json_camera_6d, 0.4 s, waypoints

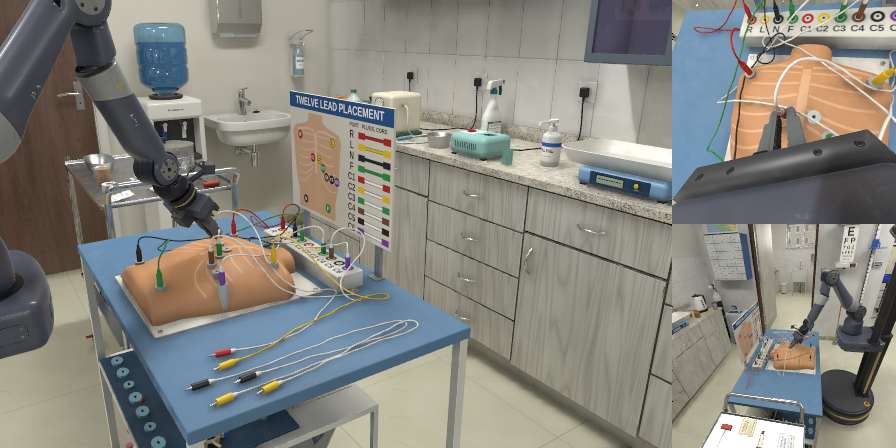R -280 16 1306, 35 58 74, 83 18 -54, 11. Base. Camera 563, -1 -95 -32
{"arm": {"position": [-0.280, 0.016, 1.306], "rotation": [0.440, -0.797, 0.415, 0.826, 0.177, -0.535], "gripper": 0.011}, "base": [0.000, 0.000, 0.000]}

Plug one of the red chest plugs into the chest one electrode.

{"arm": {"position": [-0.277, 0.015, 1.310], "rotation": [0.440, -0.797, 0.415, 0.826, 0.177, -0.535], "gripper": 0.000}, "base": [0.000, 0.000, 0.000]}
